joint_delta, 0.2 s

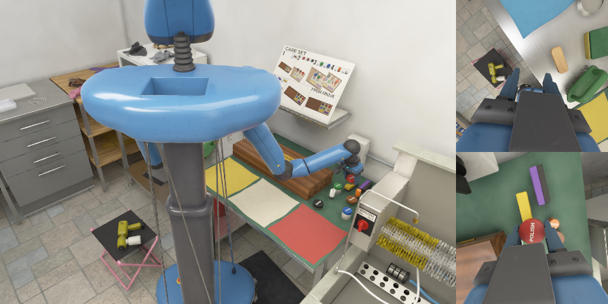R joints 79 22 90 9 -96 -26, 214 -727 949, 21 -25 -94, -77 -64 0, 49. L joints -1 14 114 -1 -109 1, 545 220 1007, 35 0 -94, -1 -100 0, 50. Torso joints 722. Base. Camera -1072 -182 1949, 83 4 -56, 5 -100 0

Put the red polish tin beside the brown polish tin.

R553485519513489451495 B500500500
